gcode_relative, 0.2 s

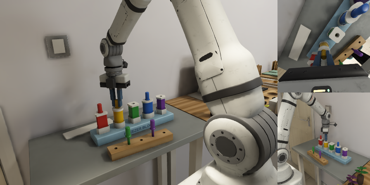R 547 17 137, 0 0 -100, -81 -59 0, 16. Base. Camera -94 346 409, 79 -54 -31, -58 -81 -6

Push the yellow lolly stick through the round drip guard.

G91 G1 X0.3 Y0.3 Z0.0 A0.0 B0.0 C0.0 S26.8
